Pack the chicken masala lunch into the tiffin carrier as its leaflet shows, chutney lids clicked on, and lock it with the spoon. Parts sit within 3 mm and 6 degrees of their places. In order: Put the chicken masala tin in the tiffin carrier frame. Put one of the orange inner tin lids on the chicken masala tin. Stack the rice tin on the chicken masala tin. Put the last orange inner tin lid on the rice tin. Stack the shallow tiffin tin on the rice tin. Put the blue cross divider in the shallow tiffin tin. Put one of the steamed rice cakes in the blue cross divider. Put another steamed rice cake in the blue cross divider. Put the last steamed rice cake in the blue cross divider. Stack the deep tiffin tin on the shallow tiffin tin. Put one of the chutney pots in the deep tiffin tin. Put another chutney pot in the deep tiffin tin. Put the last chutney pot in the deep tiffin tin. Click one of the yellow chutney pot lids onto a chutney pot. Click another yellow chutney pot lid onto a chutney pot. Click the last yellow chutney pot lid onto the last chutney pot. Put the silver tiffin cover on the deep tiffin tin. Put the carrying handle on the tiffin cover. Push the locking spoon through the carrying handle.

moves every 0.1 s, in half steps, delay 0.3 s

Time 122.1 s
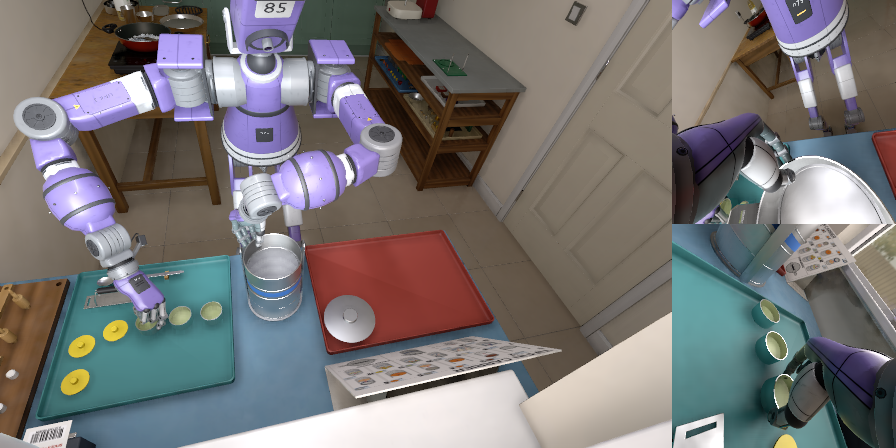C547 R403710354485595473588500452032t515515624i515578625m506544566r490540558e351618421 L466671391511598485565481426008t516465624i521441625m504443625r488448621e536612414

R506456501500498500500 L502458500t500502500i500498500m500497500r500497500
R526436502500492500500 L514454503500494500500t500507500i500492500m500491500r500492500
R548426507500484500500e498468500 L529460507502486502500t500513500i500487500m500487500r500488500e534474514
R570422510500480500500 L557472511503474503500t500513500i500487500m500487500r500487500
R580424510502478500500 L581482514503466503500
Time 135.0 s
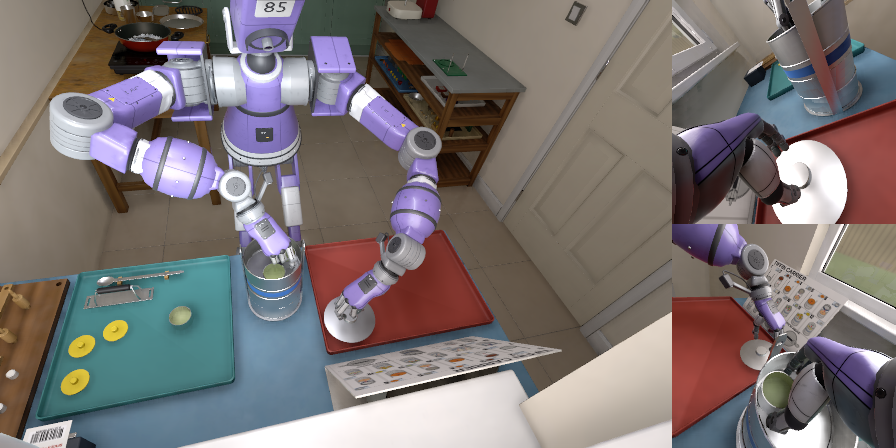C547 R484675383516598515565501424039t514509624i515584625m506543566r490541559e391598392 L532701364500600500586500551052t515486624i524419625m506420625r490460567e568628441

R486442497497504503500i500502500
R466450488494508509500m500500501r500500501
R439464478491514512500
R417478469488518516500e452474530
R402492463485520519500
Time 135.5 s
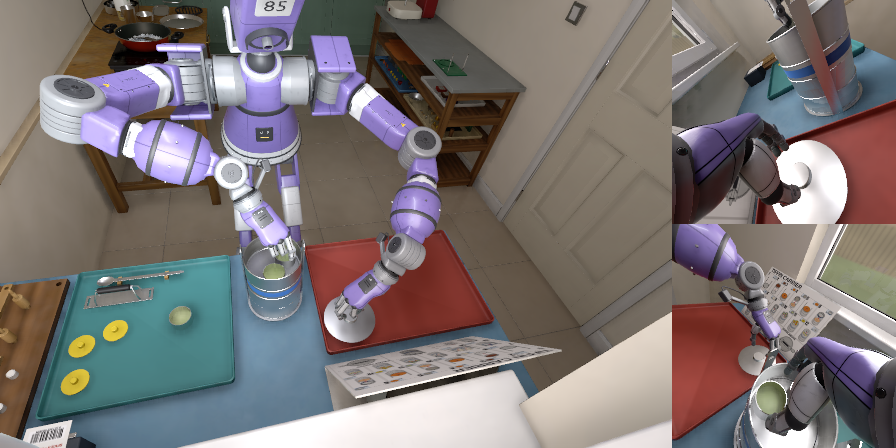C547 R483666383516598514565500424043t515507624i515586625m506544574r490540565e389589395 L532701364500600500586500552052t515486624i524419625m506420625r490460567e568627441

R399512458484522523500e450512523
R405530458486522524500e456530514
R409552459488522524500
R415564460488522524500e477546501
R422574464488522524500e485554494
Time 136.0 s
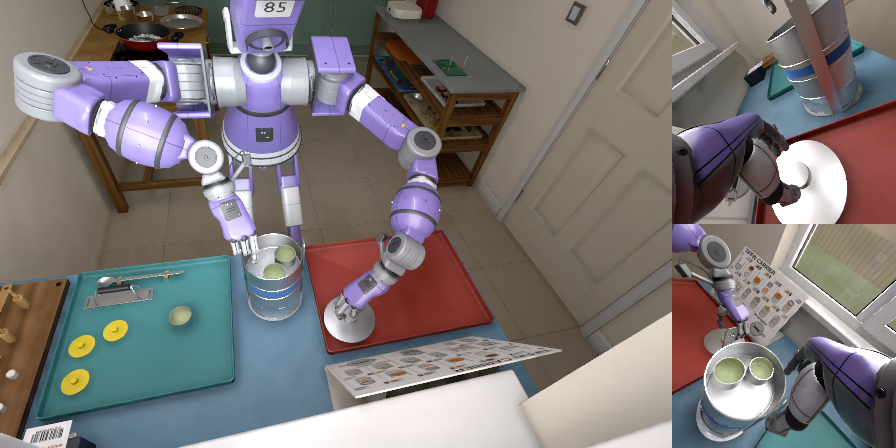C547 R462660375503600501552500415043t515507624i515586625m506544574r490540566e377585401 L532701364500600500586500551052t515486624i524419625m506420625r490460567e568628441

R428578465491520523500e489566495 Le500500502
R429580467491518523500e491564496
R429582467493518521500e497566497
R433582468493518521500
R441580472494516519500
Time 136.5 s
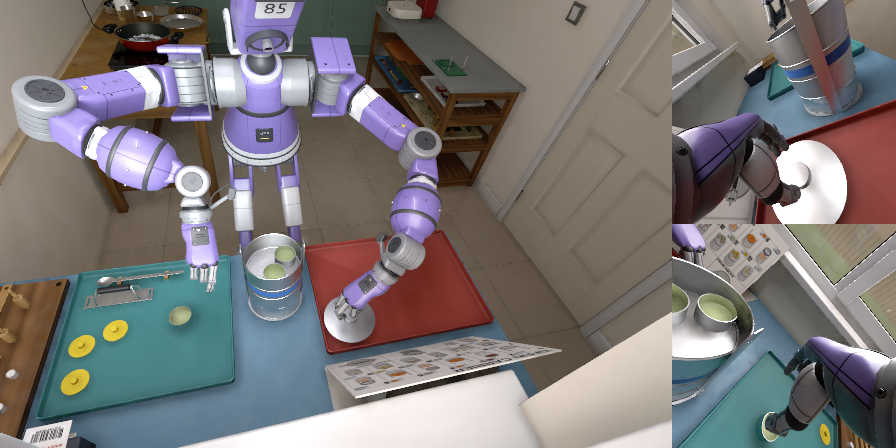C547 R442674366484598494536500407043t515507624i515586625m506544574r490540566e371598402 L532701364500600500586500551052t515486624i524419625m506420625r490460567e569628441

R461566481495512513500
R479550491498508508500
R493528496
R498510500
hold
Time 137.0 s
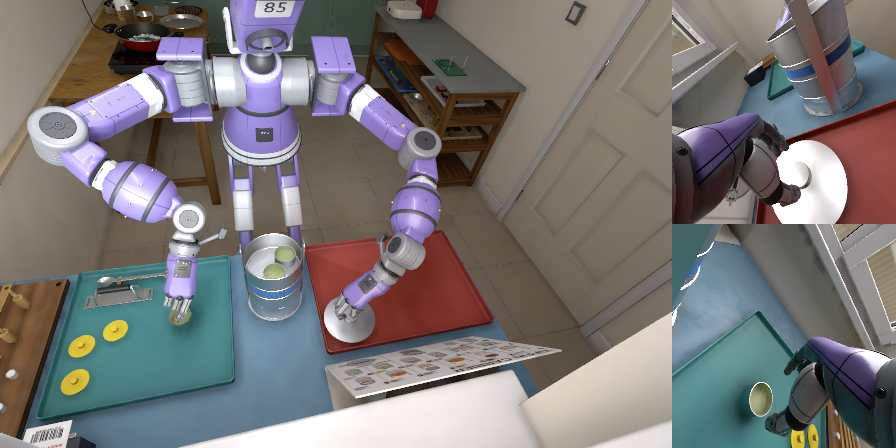C547 R424695358465594493522500402043t515507624i515586625m506544574r490540566e372612400 L532701364500600500586500551052t515486624i524419625m506420625r490460567e568628441

hold
R500520500
R502542500t500503500i500497500
R502554502t500505500i500495500
R502546500498500502500t500505500i500495500
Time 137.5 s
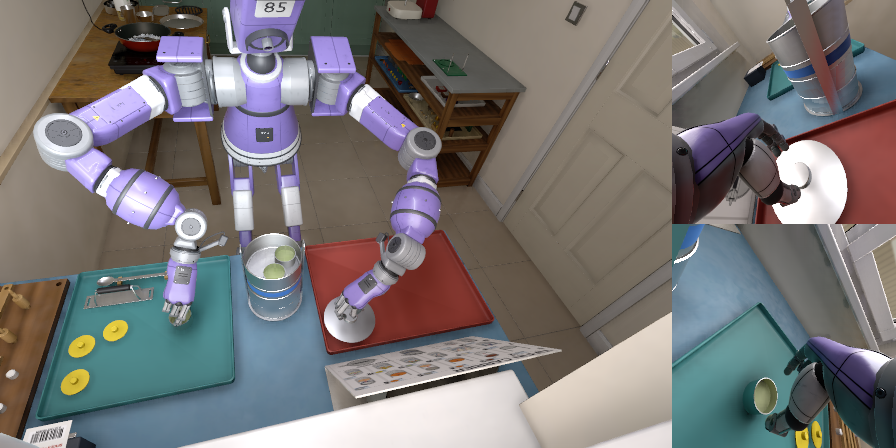C547 R422700357463593493519500402043t515507624i515586625m506544574r490540566e373614400 L532701364500600500586500551052t515486624i524419625m506420625r490460567e568628441

R500528500t500505500i500495500
R500512500i500495500
Rt500504500i500501500
Rt500499500i500499500
Rt501503500i501495500m500500499r500500499
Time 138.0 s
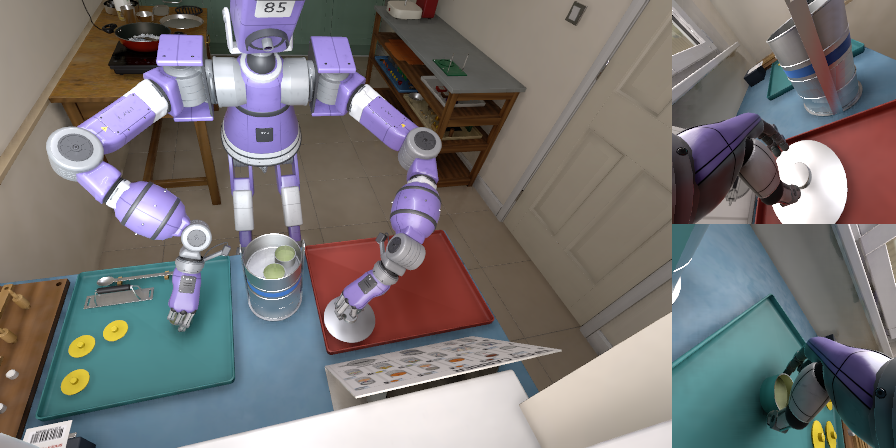C547 R423710357463592492519500402035t515512624i515581625m506544574r490540566e376620399 L532701364500600500586500551052t515486624i524419625m506420625r490460567e568628441

Rt501508500i501490499m500500497r500500497
hold
Rt500509499i500490499m500500497r500500497
Rm500500497r500500497
Rm500500497
Rm500500497r500500497
hold
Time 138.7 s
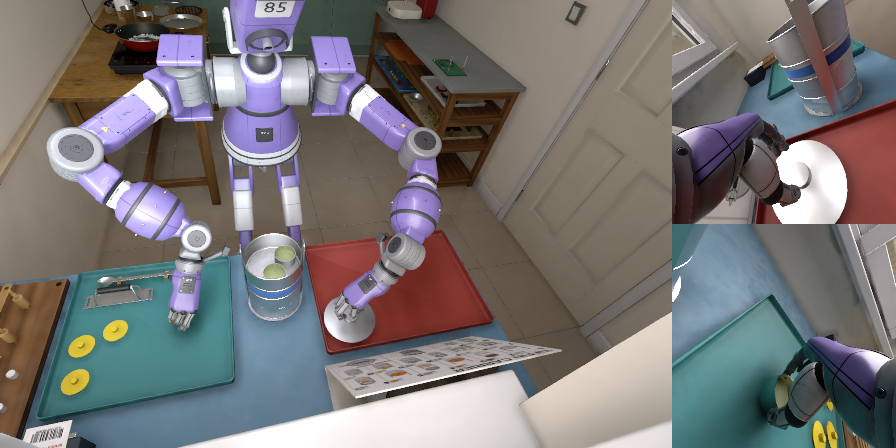C547 R423710357463592492519500402032t515514624i515578625m506544571r490540563e376620399 L532701364500600500586500551052t515486624i524419625m506420625r490460567e568628441

Rm500500497r500501497
R500496500
R502478502m500500497r500501498
R505454505500502500500
R516434520500506500500
R528424537500510500500i501491499m500501499r500501499e501466494
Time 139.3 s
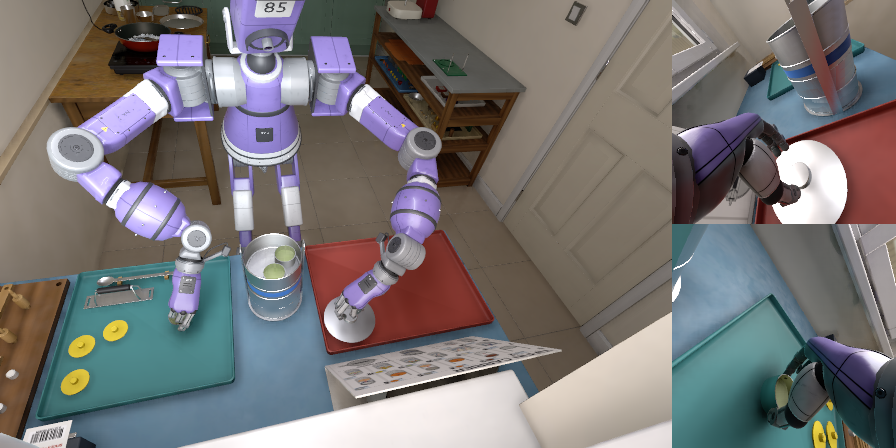C547 R423710357463592492519500402032t515514624i515578625m506544566r490541558e376620399 L532701364500600500586500551052t515486624i524419625m506420625r490460567e568628441

R538422556500512500500e517468488
R544422566502514500500e531470482
R548424568502516500500
R549424571502518500500
R550426569500518500500e557476474
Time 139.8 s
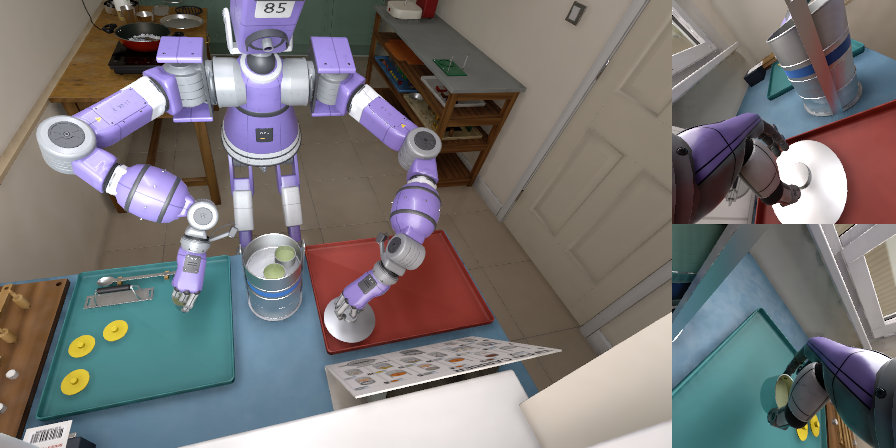C547 R428694364463593494514499401032t515514624i515578625m506545563r490542556e375614398 L532701364500600500586500551052t515486624i524419625m506420625r490460567e569628441

R554426568500518502500e581450469
R563426566502518502500e605424471
R568430561502518502500e615408481 Le500494498
R575434550502518500500e620404497 Le500490498
R582438537502520500500e619404511
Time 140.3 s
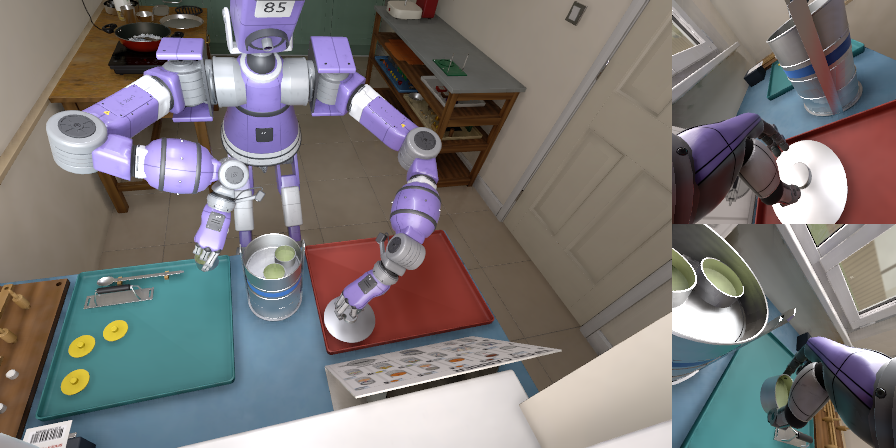C547 R440675382463593500499499400032t515514624i515578625m506545563r490543556e388606392 L531701364500600500586500551052t515486624i524419625m506420625r490460567e568628441

R578456516502520500500e608418523
R574466492500520500500e583446521
R563484465500520500500e559484511
R553496447500518500500
R537510447500514500500
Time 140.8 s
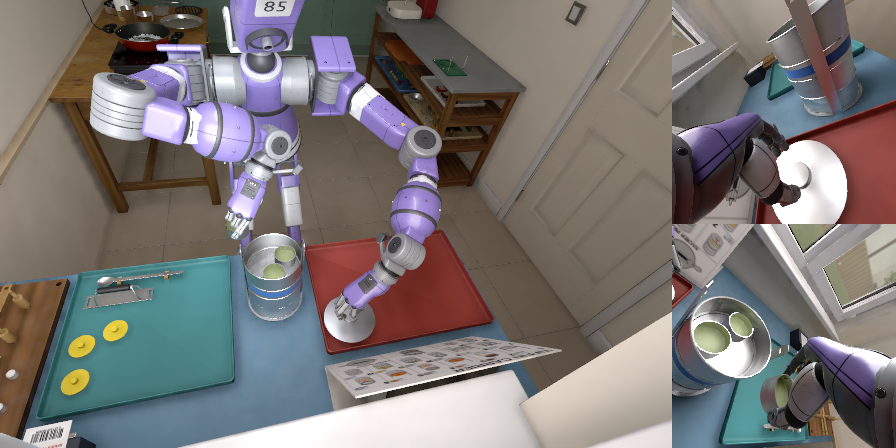C547 R459660393463593506483500401032t515514624i515578625m506545563r490543556e417583392 L532700364500600500586500552052t515486624i524419625m506420625r490460567e568627440

R524516458500510500500
R510518476
R505516489
R501510496498500498500
hold
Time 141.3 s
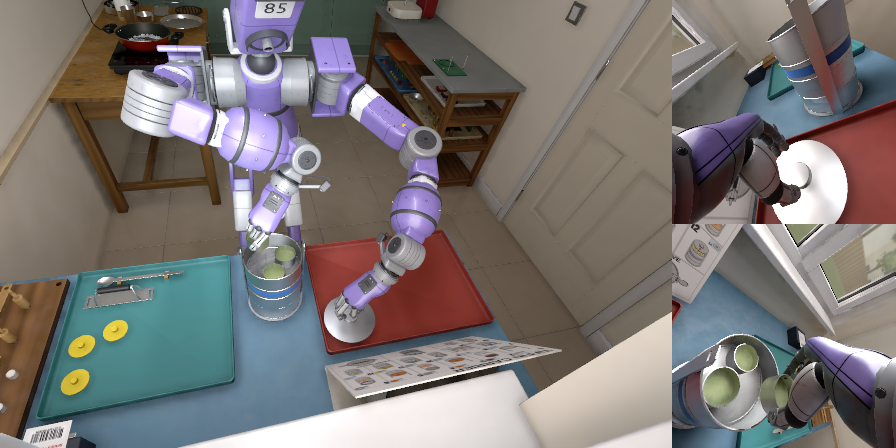C547 R471659383464592512469500405032t515514624i515578625m506545563r490543556e428584393 L532701364500600500586500551052t515486624i524419625m506420625r490460567e569627440

hold
hold
R502516500500502500500
R502532500
R502546500
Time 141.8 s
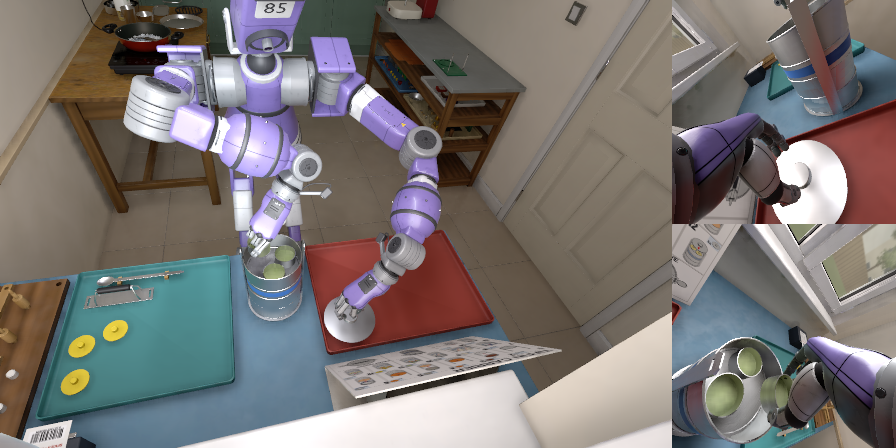C547 R471661381465593512468500405032t515514624i515578625m506545563r490543556e428585393 L532701364500600500586500551052t515486624i524419625m506420625r490460567e569627440

R500548500
R500548500e513526495
R500538500t499507499i501493499e513518499
R500524500t500502500i501498500
R500512502t500499500i500501500
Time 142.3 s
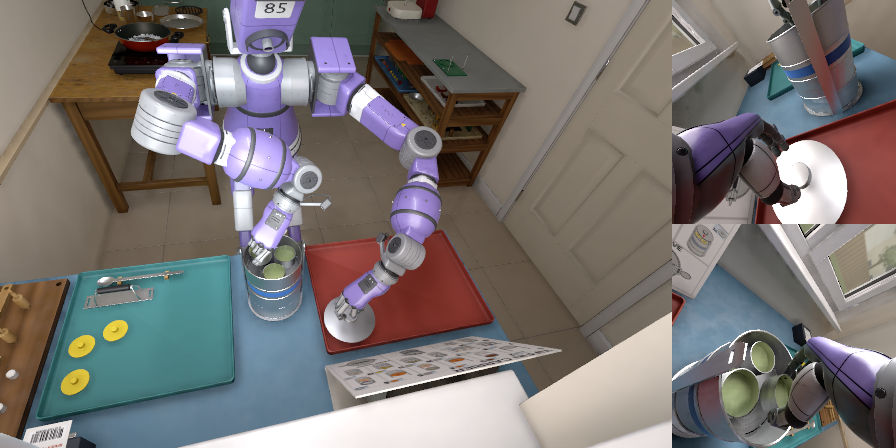C547 R472670381464593512467500405032t515514624i515578625m506545563r490543556e430591392 L532701364500600500586500551052t515486624i524419625m506420625r490460567e569627440

Ri500501500
Rt500498500i499502500
Rt501497500i500502500
Rt501496500i500504500
Rt500497500m500499502r500499502
R498496500t500499500m500499506r500499505
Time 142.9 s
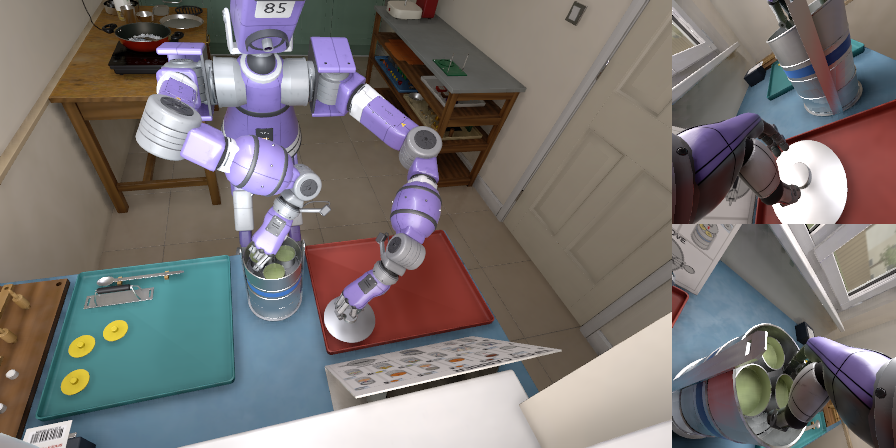C547 R472675381465593512467500405036t515512624i515581625m506545563r490543556e432594391 L532701364500600500586500551052t515486624i524419625m506420625r490460567e569627440

R498474500m500498507r500499505
R498448498t500504500i500497500m500500509r500499508
R495428493498496500500t500509500i500492500r500499506
R487422485498492498500t500512500i500488500
R468426470499488494500t500511500i500488500e435446508
R447436455498482489500t500509500
